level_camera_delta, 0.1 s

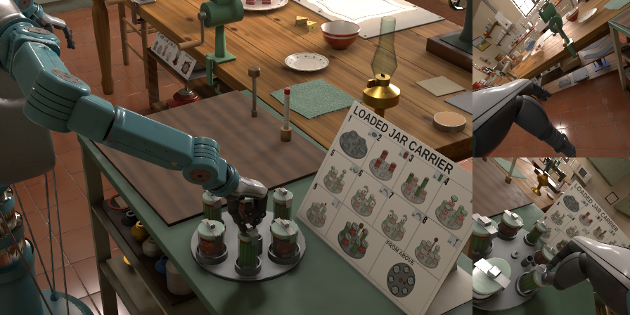R 13 914 1239, 1 100 1, 88 -1 48, 0, tips 15 37 124, 16 58 125, 7 45 63. L -549 899 2105, 0 100 0, -55 0 -83, 96, tips 15 12 123, 21 -106 124, 4 -106 125. Base. Camera 1036, -1 52 85, 100 1 0

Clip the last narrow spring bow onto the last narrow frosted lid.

R499509499500500501500t507542474i510457471m500500500 L501500500
